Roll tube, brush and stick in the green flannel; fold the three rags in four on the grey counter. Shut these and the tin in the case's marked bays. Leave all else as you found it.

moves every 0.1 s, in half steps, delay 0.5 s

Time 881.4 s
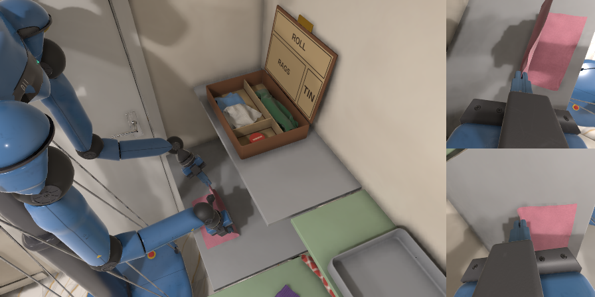C549 R492781385536591520414541470002e406705332 L469779437556576468423534446002e365705433

R471528487502500494500 L471528487501498496500
R475526488 L477526487
R481524488501500496500 L478524489501498498500
R486518492 L483518493
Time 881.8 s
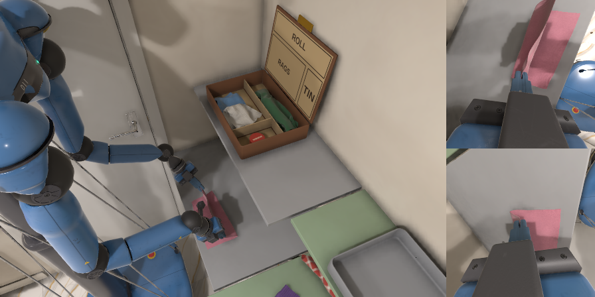C549 R484784381540589522416545471002e398704327 L462782433561574470426538444002e357704431

R489512496 L489514496
R494506498 L497506497
hold
hold
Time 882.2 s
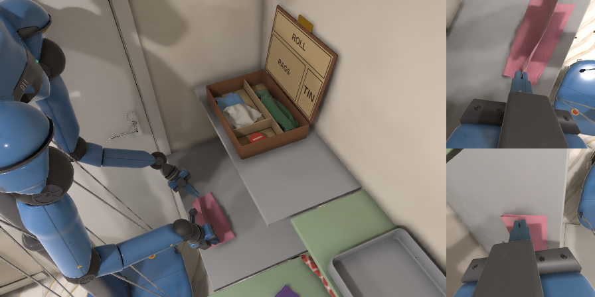C549 R478790378543587523417549471002e394703324 L456788430563572472428541444002e353703430

hold
R496502499501500498500 L496502499501498498500
R491502496503502497500 L491506496501498496500
R487502495504502495500 L486506497501498496500
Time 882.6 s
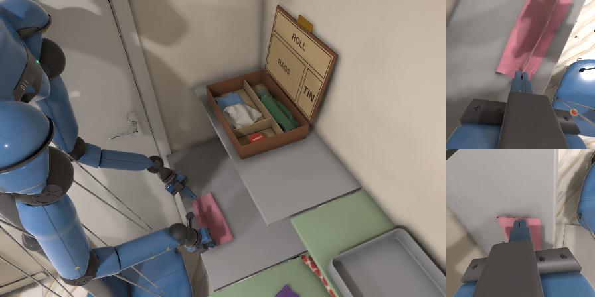C549 R476793377544587523418550472002e393703323 L453792429564572473429541443002e352703430

R489502496502500494500 L486504497501496496500
R489504496502500494500 L487506495501496496500
R489504496 L489506496501498496500
R493502497501500498500
L498502499
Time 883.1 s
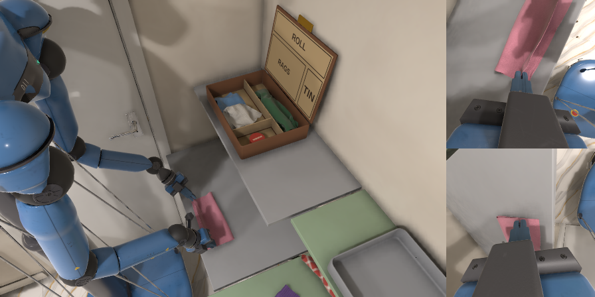C549 R475794376545586524418551473002e392703322 L452792429565571474430543443002e351703431

hold
hold
hold
R500498500500500500510 L500498500500500500509
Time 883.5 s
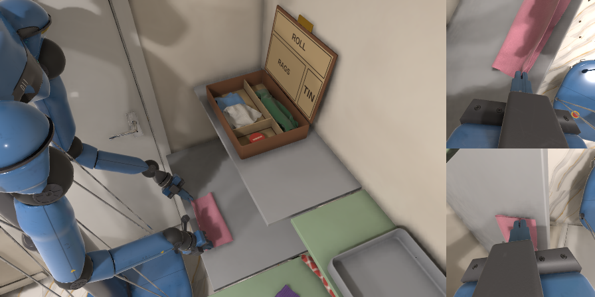C549 R472795375548584525420554474002e390702320 L450793428568570476433545441002e348703431

R498498499501500498520 L498496499498500499520
R496496499 L496496500
L496496500
hold
hold
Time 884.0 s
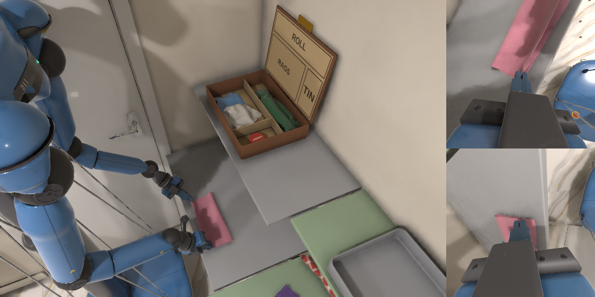C549 R472795375549584525420554474002e390702320 L449794428568570476433545442002e348703431

hold
R488488493500498500504 L487490501502500501504
R477476487499498502509 L473480502503500503509
R473468485 L468474505503500510500
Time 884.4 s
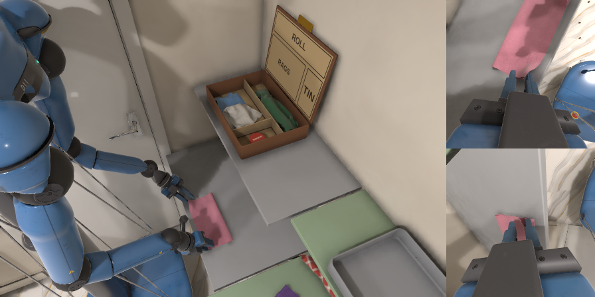C549 R471794375549583525421555474022e389702319 L449793428568569476433545441022e348702430

R482466486501500503510 L472472506501496515504
R493470484503500508500 L483472511495488519500
R501476486504500512500 L495474513491482524500
R508480486502498511500 L501476515490478526500
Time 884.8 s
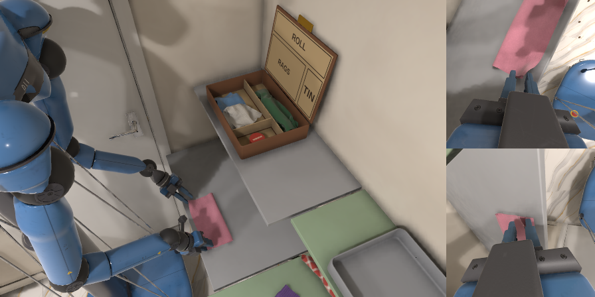C549 R470792374549584525421555473022e388701318 L447792428567570476432545442023e346702430

R508482484503498510503 L503478514489476528505
R507484483505500510500 L505482510489476528500
R505484482504500512500 L506488507492476527500
R507486483505498510500 L509494505492474525500
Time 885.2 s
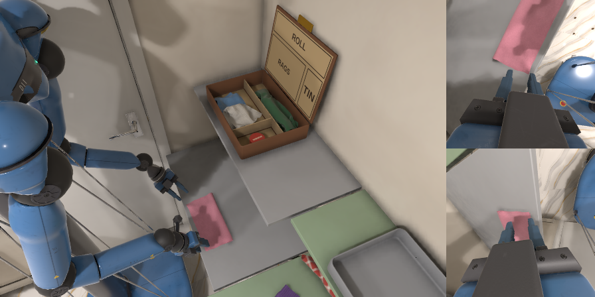C549 R466786371545585527418551474032e381699316 L442785430560577478431535437034e339700428

R510486487505498510500 L510500506493472523500
R513486488503498510500 L515504506495470519500
R518488488503498508500 L518504505497470518503
R518490488505498508500 L520504504496468520500
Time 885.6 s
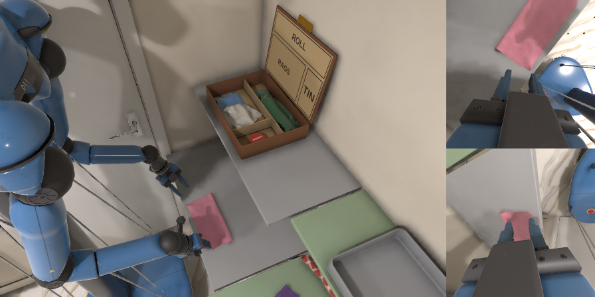C549 R468782367537588529414545474035e378699320 L443781432546587481438516423039e342701429

R517488489505498510500 L525506503496468520504
R519488490503500510500 L525508503497468518500
R521490491503500510500 L523506502497470518500
R518492492503498510500 L523506502495470519500
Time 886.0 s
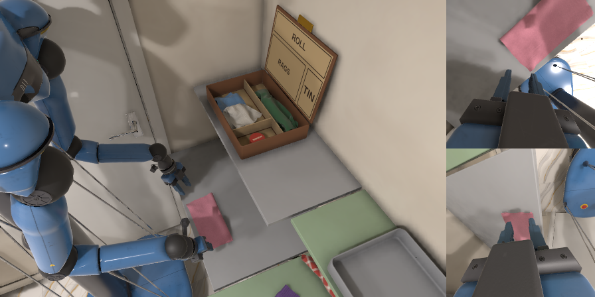C549 R470779364530589533412539474035e379700326 L445781434535593486455504411039e348703431

R516490493503498508500 L523508501497468518500
R514490492503498508500 L520510499498468516500
R514490492504498506500 L518514498499466514500
R511492494502498505500 L518518498499466513500
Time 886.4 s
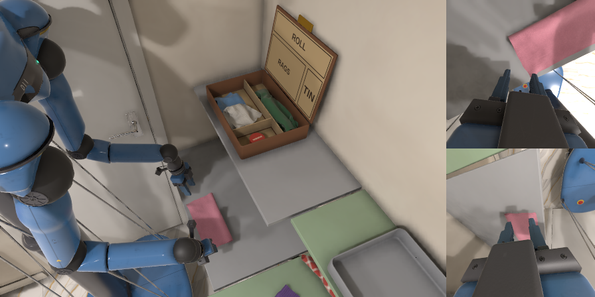C549 R474776362524590536409534475035e383702330 L450783434523597491478496403043e358704433

R510492495500500504500 L516522498499466513500
R508492497501500503500 L514524497500470511500
R508494497501500503500 L512522496501474509500
R505494498501500503500 L510516497500480506500
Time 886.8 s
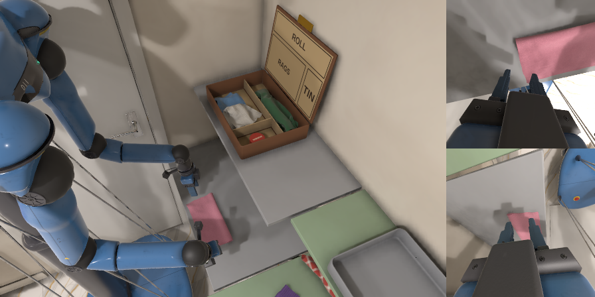C549 R478774360517591539408529474035e389703333 L455785434512599493503492400043e369705434

R503496499 L507512498500486504500
L503506499
hold
hold
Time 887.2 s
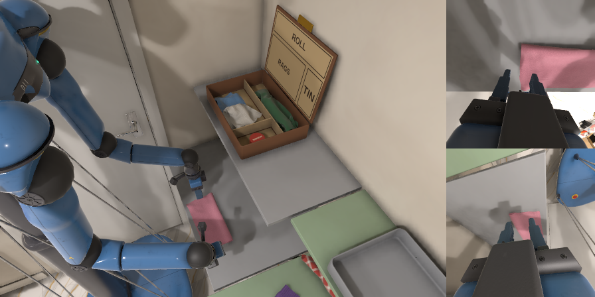C549 R480772359515590540407527474035e393704333 L458790434505600495528494404043e379704435

hold
L500504494500498500500
L500510489500496500500
L499514487499496502500
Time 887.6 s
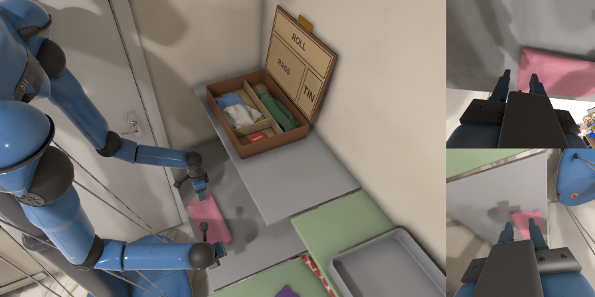C549 R481772359514590540407526474035e394704334 L460792433502600496536495407043e384704435

L499518487497496501500
L500518489
L500518494500498500500
L501514498
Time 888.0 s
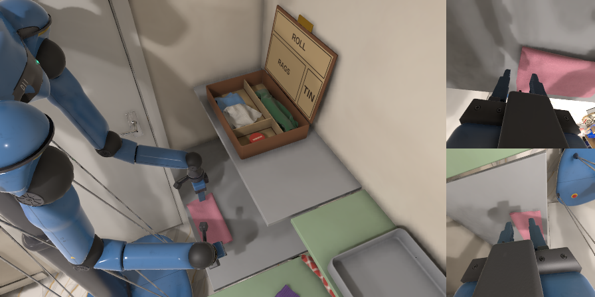C549 R481772359514590540407526474035e394704334 L460793432502600496537495407043e384704435

L498510499
hold
hold
hold
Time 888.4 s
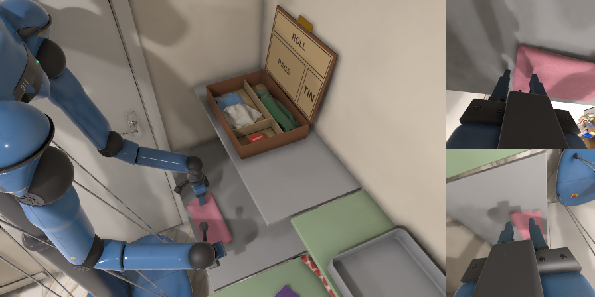C549 R481772359514590540407526474035e394704334 L459797430502600495539494408043e386703434

L500500500
L500502500
hold
L500502500
L500504500
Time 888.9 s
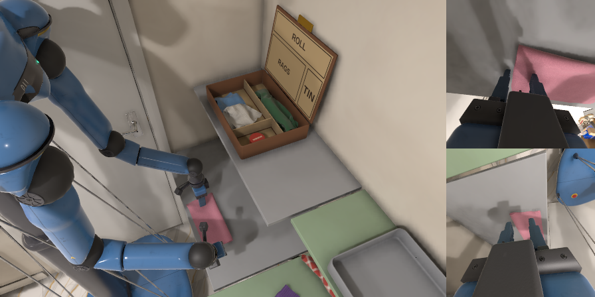C549 R481772359514590540407526474035e394704334 L459799430502600495540495408043e387703434

hold
hold
hold
hold
hold
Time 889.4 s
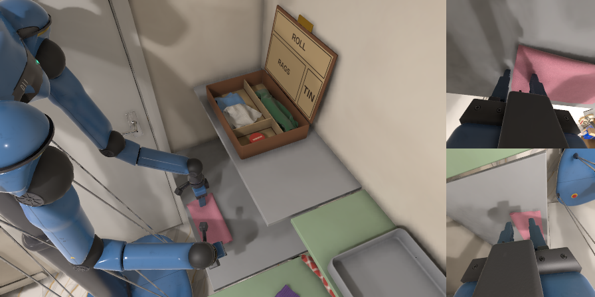C549 R481772359514590540407526474035e394704334 L459799430502600495540495408043e388703434

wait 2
L501504498498500499495
L501504496
L502504494500502500489
L503504493
L504504489498500499483
L504502489
L504502491496500499492
L505502493
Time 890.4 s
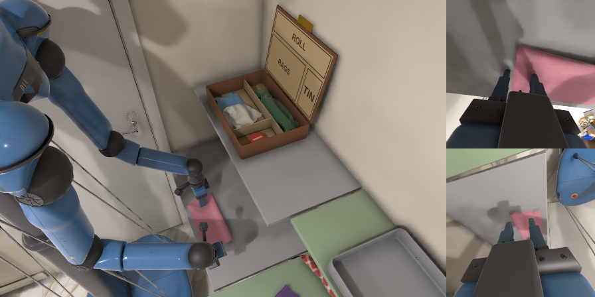C549 R481772359514590540407526474035e394704334 L459799430502600495540495409044e388703434

L502502494500500500495
L503504493
L503504493499500502493
L504502489497500501493
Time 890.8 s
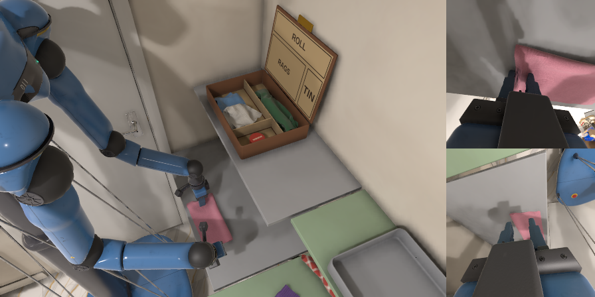C549 R481772359514590540407526474035e394704334 L460799428502600496540496408027e388703434

L504504491
hold
hold
hold
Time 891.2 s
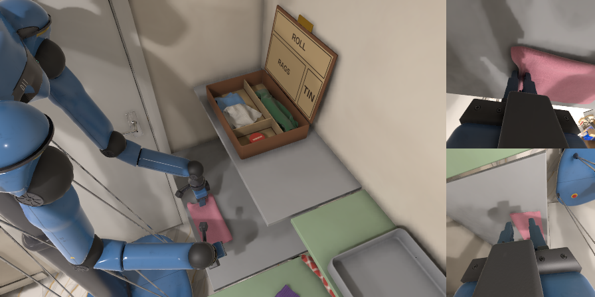C549 R481772359514590540407526474035e394704334 L461799427502600496540495408015e389703433

hold
hold
hold
hold
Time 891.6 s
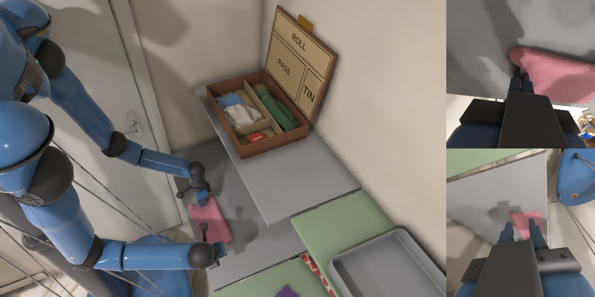C549 R481772359514590540407526474035e394704334 L461799425502600495540494409007e390702433

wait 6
L500500500
hold
hold
hold
hold
L500500500
hold
hold
L500500500500500500497
hold
hold
hold
L500500500500500500507
hold
L500500500500500500490
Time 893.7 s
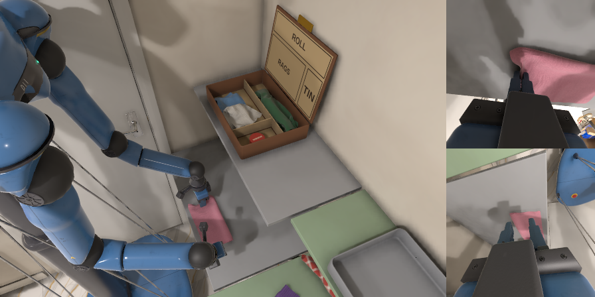C549 R481772359514590540407526474035e394704334 L461799425502600494540494408007e390702433

hold
hold
hold
hold
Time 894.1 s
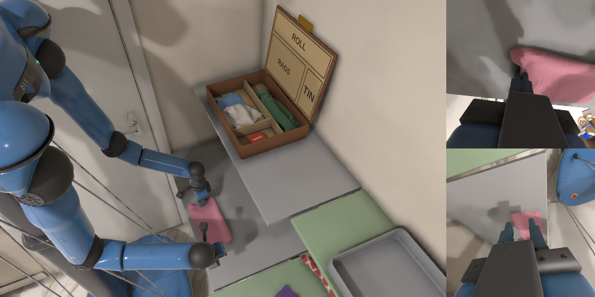C549 R481772359514590540407526474035e394704334 L461799425502600494540494408005e390702433

hold
hold
hold
hold
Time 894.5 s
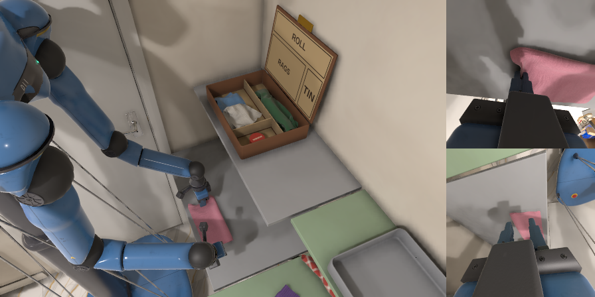C549 R481772359514590540407526474035e394704334 L462799425502600494540494408004e390702433

hold
L501486496502502501500
L500470494504504500500
L501454492504506500500
L504442491504508501500
L505432491504514500500
L505430493505520498500
L506430496505522498500
L507430498505524498500
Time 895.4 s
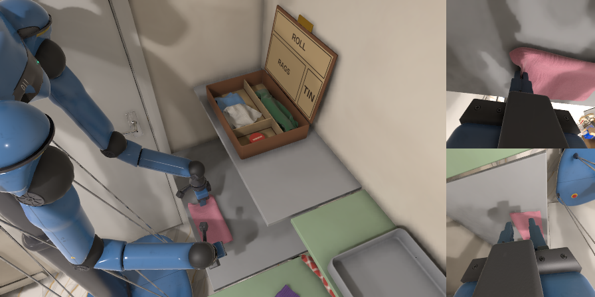C549 R481772359514590540407526474035e394704334 L462796425502600496538496408004e389703433

L507436498505524498500
L506442500505524498500
L506450502505526498500
L502458505505530498500
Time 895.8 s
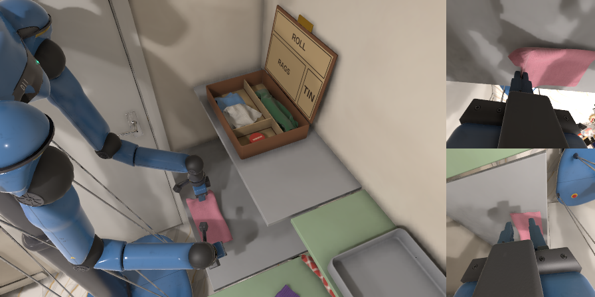C549 R481772359514590540407526474035e394704334 L463782423503600499529498404004e384704433

L503464508503530497500
L502466511503530497500
L501466513505530498500
L501468515505530498500
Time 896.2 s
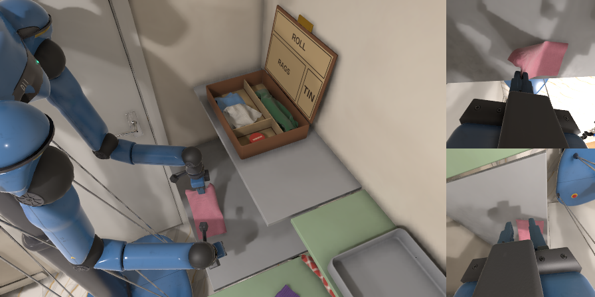C549 R481772359514590540407526474035e394704334 L464767423505600502511502401004e382704432

L500470517505530498500
L500474517505530498500
L501476515505530498500
L500476517505530498500
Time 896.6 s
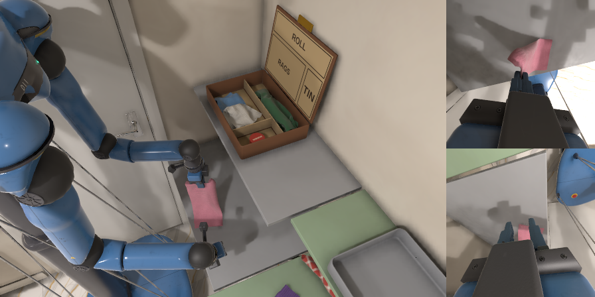C549 R481772359514590540407526474035e394704334 L465759424508600504488505401004e381704433

L500478517505530498500
L501482515505530498500
L501484513505530498500
L499484513505530498500
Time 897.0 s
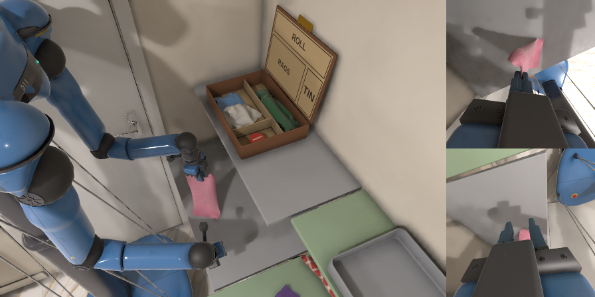C549 R481772359514590540407526474035e394704334 L465752428511599505466509406004e380704433

L499484513507530498500
L500484511507530498500
L500486511506530500500
L499486513506530500500
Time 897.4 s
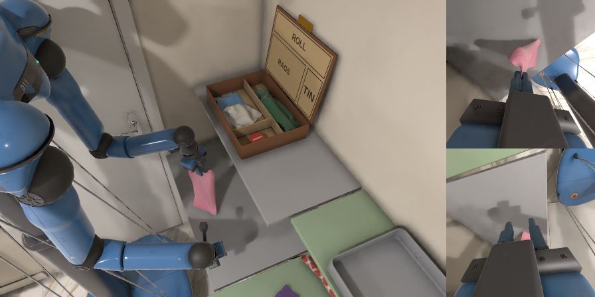C549 R481772359514590540407526474035e394704334 L465747431514599506446513417004e378705434

L501488513507530498500
L500490511507530498500
L501492509507526498500
L501494509504522500500
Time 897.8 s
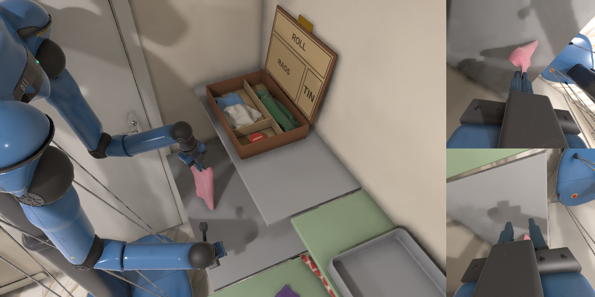C549 R481772359514590540407526474035e394704334 L465744434517598507428517432004e377705434

L500496506504518500500
L499498504503512499500
hold
L500500500500502500500
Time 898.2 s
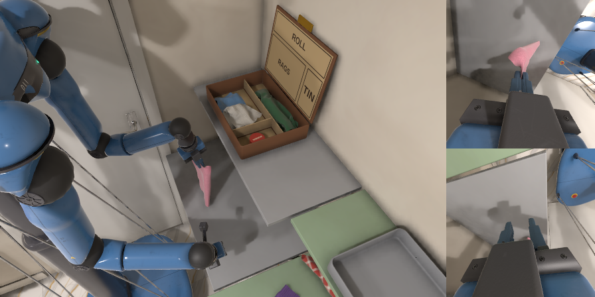C549 R481772359514590540407526474035e394704334 L465741437519598508415521452004e376705434

hold
hold
hold
hold
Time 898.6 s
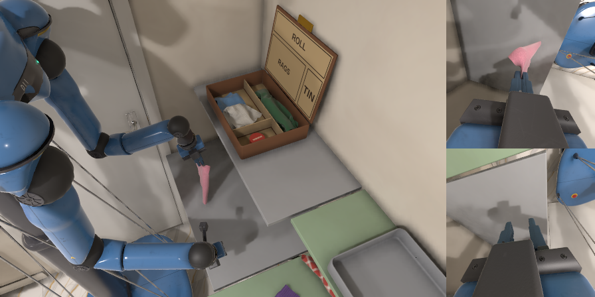C549 R481772359514590540407526474035e394704334 L465741438521597509409523464004e376705434

hold
L514500508502500494500
L527502515504500491500
L512516507504500491500
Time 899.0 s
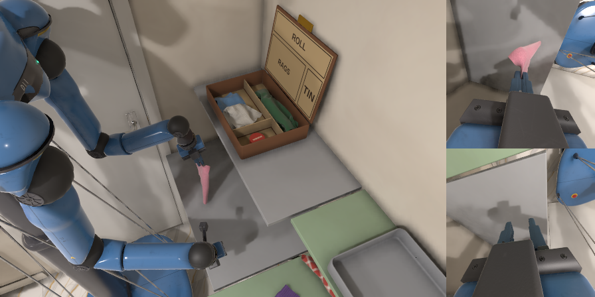C549 R481772359514590540407526474035e394704334 L465741438521597508409523465004e376705434

L486528497
L466530489500502500500
L457528483499502502500
L453528482499500504500
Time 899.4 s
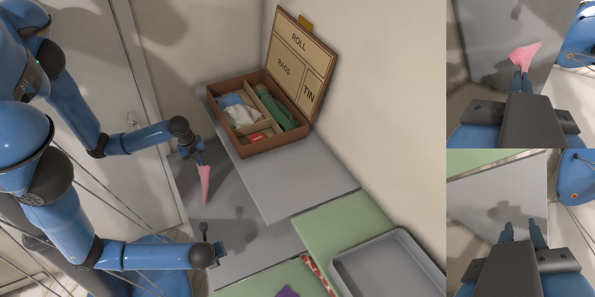C549 R481772359514590540407526474035e394704334 L466741439523597509410524465004e376705434

L455530483498500506500
L457532483498500506500
L457534483498500506500
L459534484498500506500
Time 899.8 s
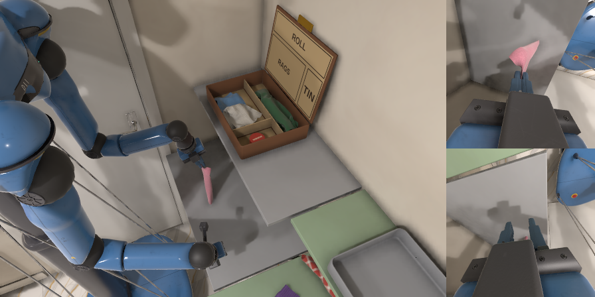C549 R481772359514590540407526474035e394704334 L465746439526596510410528466004e371705434

L459534484498500506500
L457534483498502506500
L457532483498502506500
L457532483497500507500
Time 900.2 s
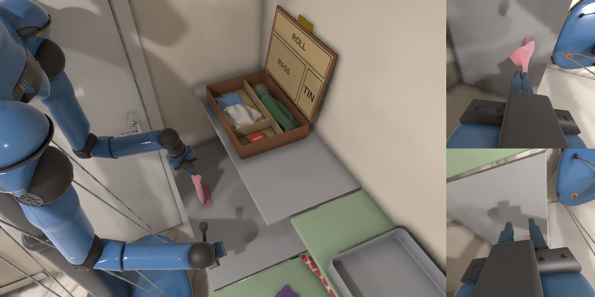C549 R481772359514590540407526474035e394704334 L455752435523597509410525465004e362705435

L459534484497500507500
L459534484498500506500
L459534484496500505500
L457534483497500507500
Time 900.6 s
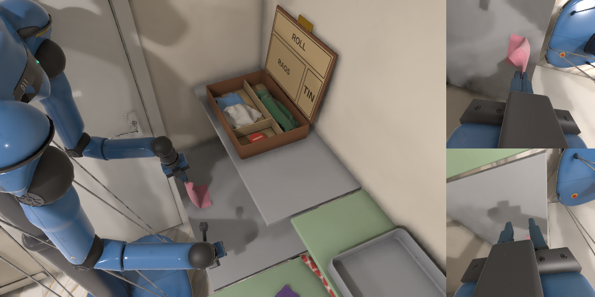C549 R481772359514590540407526474035e394704334 L446760431519598508409520465004e355704436

L458534486497500507500
L463530486497500507500
L468526488498500506500
L476520491499500504500
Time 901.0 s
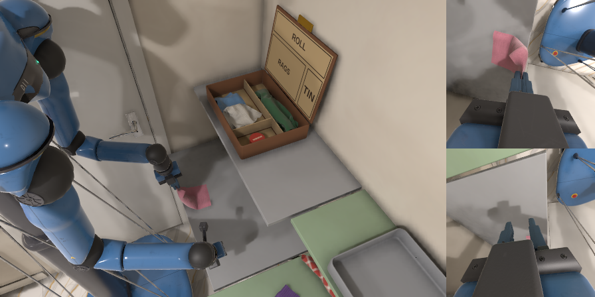C549 R481772359514590540407526474035e394704334 L436768428514599506408515465004e349703438

L483514493499500504500
hold
L498502499
hold
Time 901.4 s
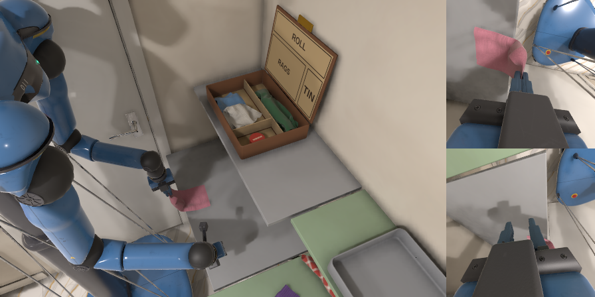C549 R481772359514590540407526474035e394704334 L427775424509600504407510464004e346702440

hold
hold
L487500495497502501500
L476500491
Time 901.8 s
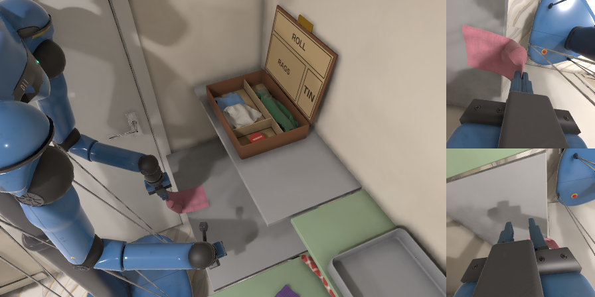C549 R481772359514590540407526474035e394704334 L424778423506600503407507464004e344701441

L476500491499500504500
L482500491498500506500
L501498498497502507500
L521494506496502509500
L534494511496502511500
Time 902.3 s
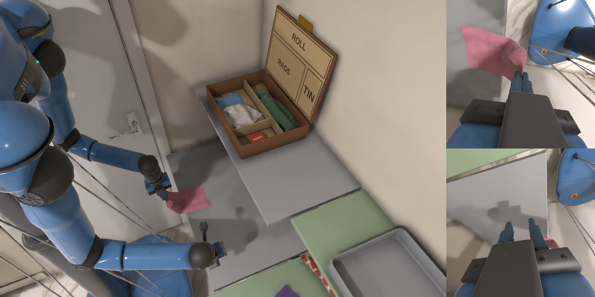C549 R481772359514590540407526474035e394704334 L423779423506600502407507464004e344701441

L542494514496502511500
L541496516496502511500
L537498514496502511500
L534504511496502511500
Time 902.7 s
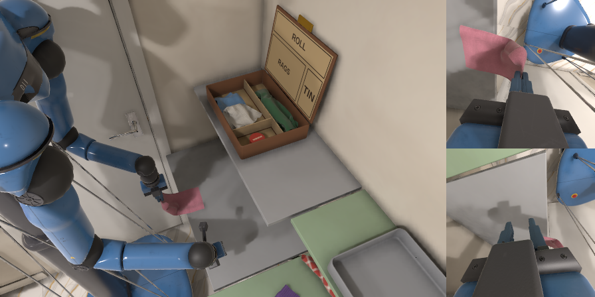C549 R481772359514590540407526474035e394704334 L419778421503600501406503465004e343701442

L532508510496502511500
L531512510496502511500
L531514510496502511500
L529516509496500511500
